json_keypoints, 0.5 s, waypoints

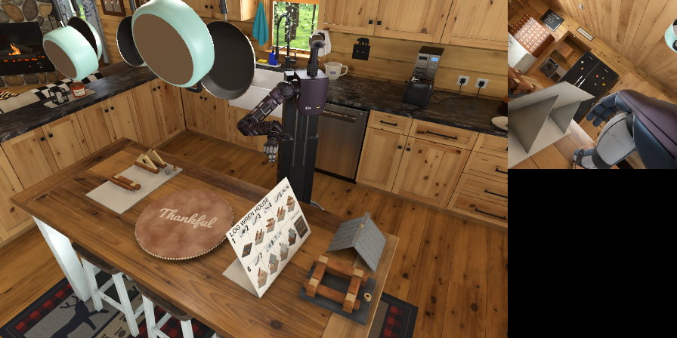R 528 -315 1173, 56 -20 -81, 75 -28 59, 41, tips 13 13 104, 20 66 105, 6 66 105, -8 33 55, -18 33 50. Base. Camera 1806 -593 2043, -81 12 -58, 15 99 -1
{"arm": {"points": [460.7, -291.2, 1269.4, 504.6, -306.5, 1154.7, 550.5, -323.8, 1190.7], "thumb": [12.5, 12.6, 104.3], "index": [20.2, 66.0, 105.4], "middle": [5.5, 66.2, 105.5], "ring": [-8.5, 33.5, 55.2], "little": [-18.0, 32.9, 50.0]}, "base": [0.0, 0.0, 0.000]}

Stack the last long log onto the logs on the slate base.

{"arm": {"points": [460.6, -291.1, 1269.7, 504.4, -306.4, 1154.8, 550.4, -323.7, 1190.9], "thumb": [12.7, 12.5, 104.3], "index": [20.2, 65.4, 105.3], "middle": [5.5, 66.0, 105.4], "ring": [-8.5, 33.6, 54.5], "little": [-17.9, 32.9, 50.1]}, "base": [-21.9, -101.4, -0.062]}
